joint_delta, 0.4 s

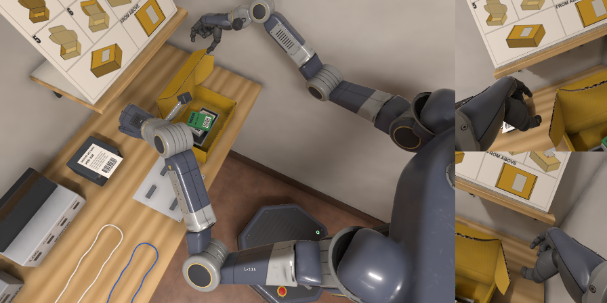R joints 14 71 -24 44 47 -61 -3, 765 -150 219, 18 37 -91, 95 16 25, 29, tips 15 16 124, 15 77 125, 6 44 74, -10 40 66, -21 39 60. L joints 33 63 -50 81 31 -68 46, 687 195 216, 32 -26 -91, -93 -26 -25, 29, tips 15 -16 125, 15 -78 126, 6 -44 74, -10 -40 66, -22 -39 60. Torso joints 540. Base. Camera 295 410 889, 19 -40 -90, -78 -62 11

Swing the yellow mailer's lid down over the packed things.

R500464507556515503487499t500500500i500500500m500500500l500500500 L495480495524486523500501t500500500i500500500m500500500r500500500l501500499 B500500500
